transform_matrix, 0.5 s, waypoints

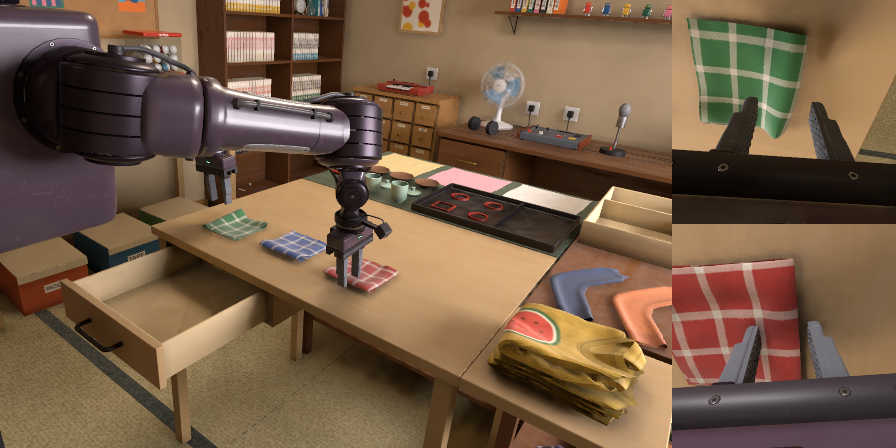R 601 -188 801, 7 -1 -100, -100 0 -7, 41. L 624 267 858, 7 -7 -100, -3 100 -7, 46. Base. Camera -197 -714 1332, 75 54 -39, 60 -80 6
right matrix: -0.003 -0.998 0.070 0.601 -1.000 0.002 -0.007 -0.188 0.007 -0.070 -0.998 0.801; gripper: 0.041
left matrix: -0.997 -0.031 0.070 0.624 -0.036 0.997 -0.069 0.267 -0.067 -0.071 -0.995 0.858; gripper: 0.046
base: 0.000 0.000 0.000

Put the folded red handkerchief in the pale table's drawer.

right matrix: -0.003 -0.997 0.072 0.602 -1.000 0.003 -0.006 -0.189 0.006 -0.072 -0.997 0.794
left matrix: -0.997 -0.031 0.070 0.624 -0.036 0.997 -0.068 0.267 -0.067 -0.071 -0.995 0.858
